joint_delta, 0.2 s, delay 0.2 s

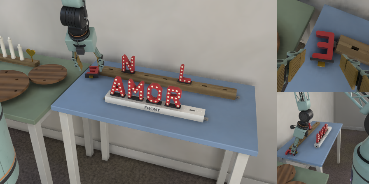R joints 19 47 139 -24 -32 -10, 657 -135 827, 44 7 -89, 24 -97 4, 89. Torso joints 161. Camera -467 -734 1495, 80 25 -54, 31 -95 3

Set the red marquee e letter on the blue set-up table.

R500539495520468477501
